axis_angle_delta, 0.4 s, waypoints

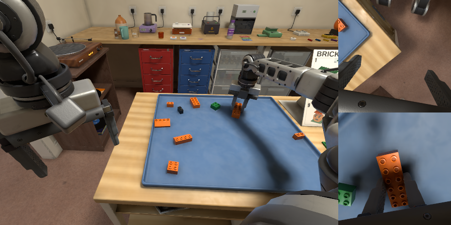R 405 -606 808, 0 0 -100, -85 -53 0, 30. L 342 -9 997, 0 0 -100, 0 100 0, 110. Base. Camera 112 -47 1225, 65 -43 -62, -55 -84 0

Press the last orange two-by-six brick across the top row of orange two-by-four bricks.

right position: -3.9 -1.7 3.6; rotation: -0.01 -0.02 -1.00 8.1; gripper: 0.0
left position: 0.0 0.0 0.0
base: 0.0 0.0 0.0
